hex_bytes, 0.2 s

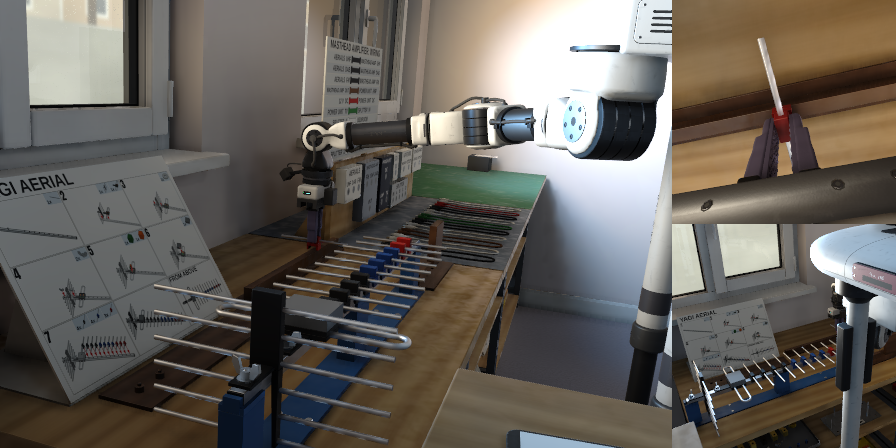R -29 346 1465, 0 100 0, 34 0 94, 13. Base. Camera 410, 1 21 98, 100 -6 0

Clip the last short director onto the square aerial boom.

72178D6C9800800800FFF800800800
